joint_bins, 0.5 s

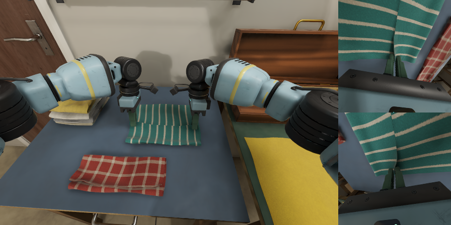R joints 116 10 -92 57 99 -96 -43, 576 -76 807, -29 0 -96, 96 0 -29, 7. L joints 117 22 -94 64 100 -96 -47, 578 162 808, -29 0 -96, -96 -1 29, 7. Torso joints 339. Base. Head 3 46. Camera 217 4 1241, 70 4 -72, 5 -100 0

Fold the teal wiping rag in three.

130 123 129 115 124 129 120 72 130 124 130 118 123 130 122 71 128 128 128 128 128 128
